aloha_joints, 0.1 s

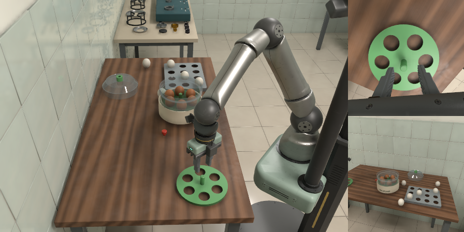R joints -15 29 64 108 -29 62 106, 238 414 91, 0 -1 -100, -27 -96 1, 41. Torso joints 404. Base. Camera -155 1086 872, 49 -64 -60, -79 -61 0
[-0.260, 0.502, 1.110, 1.893, -0.512, 1.075, 1.849, 0.38, 0.404, 0.000, 0.000, 0.000]

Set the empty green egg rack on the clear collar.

[-0.311, 0.530, 1.076, 1.900, -0.540, 1.040, 1.887, 0.38, 0.404, 0.000, 0.000, 0.000]
